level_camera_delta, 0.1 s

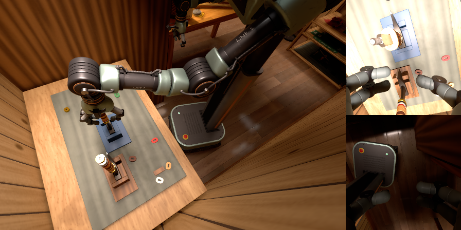R 100 670 895, 7 100 1, -40 2 92, 37, tips 0 -28 129, 12 27 130, -12 26 131. L -198 549 271, -6 100 1, 98 6 17, 36, tips 0 27 130, 12 -26 131, -12 -26 131. Base. Camera 1547, 8 87 49, 100 -9 0

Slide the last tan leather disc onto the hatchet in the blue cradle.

R500500500500500500501t500500500i500500500m500500500 L537525473496537499505t500503501i500498500m500497500 B500500500
